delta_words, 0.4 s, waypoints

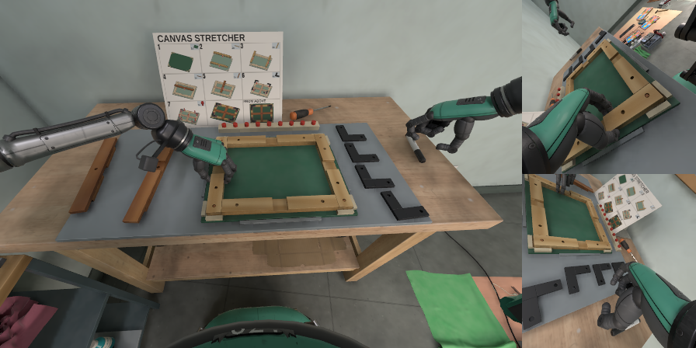R 408 330 372, 0 100 -1, -74 0 67, 23, tips 16 20 106, 17 73 108, 6 43 74, -10 41 66, -21 39 60. L -117 424 341, 1 100 5, -100 2 -4, 31, tips 15 -23 124, 23 -69 125, 6 -69 126, -10 -43 56, -22 -42 51. Base. Head -3 46. Camera 462, 0 77 64, 100 0 0

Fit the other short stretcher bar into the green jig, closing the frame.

R right 0 open 1t500500500i500500500m500500499r500500500l500500500 L down 1 open 7t500504500i500496500m500496500r500500500l501501500 B500500500 E500500
